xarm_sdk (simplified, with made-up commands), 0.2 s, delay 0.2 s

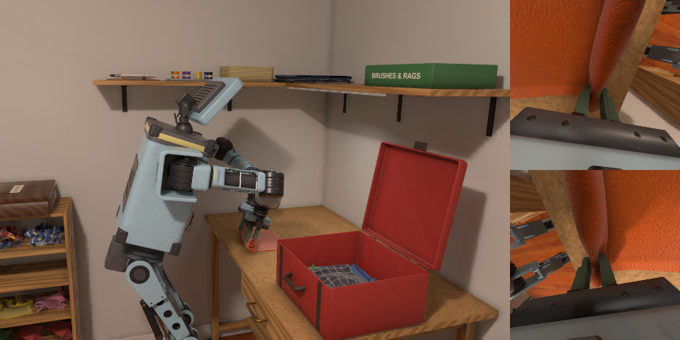R 367 30 42, -33 -1 -95, 95 -1 -33, 17. L 385 209 41, -33 0 -94, -94 0 33, 18. Base. Camera -142 -1782 767, 27 94 -21, 96 -28 2
right.set_servo_cartesian([366.7, 29.7, 42.3, -161.0, 0.8, 89.5])
right.set_gripper_position(135)
left.set_servo_cartesian([385.4, 209.5, 40.9, 160.6, 0.0, -90.0])
left.set_gripper_position(139)
base.move(0.0, 0.0, 0.0)

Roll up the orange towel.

right.set_servo_cartesian([368.7, 29.5, 42.9, -155.9, 0.8, 89.5])
right.set_gripper_position(130)
left.set_servo_cartesian([387.7, 209.5, 40.9, 156.1, 0.0, -90.0])
left.set_gripper_position(132)
base.move(-0.1, 0.0, 0.0)
